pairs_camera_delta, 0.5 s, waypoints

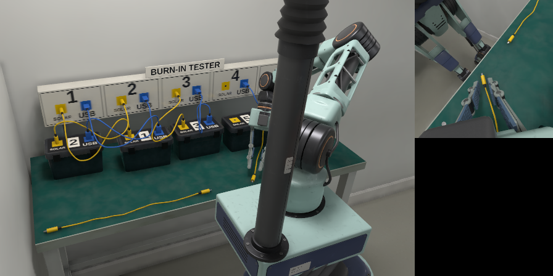R 164 87 1306, -20 98 -1, -95 -19 23, 24. Camera 795, 4 -85 -52

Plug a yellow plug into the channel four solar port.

position x=-4 y=+28 z=+1 rotation rx=+0.4 ry=+0.7 rz=+0.0
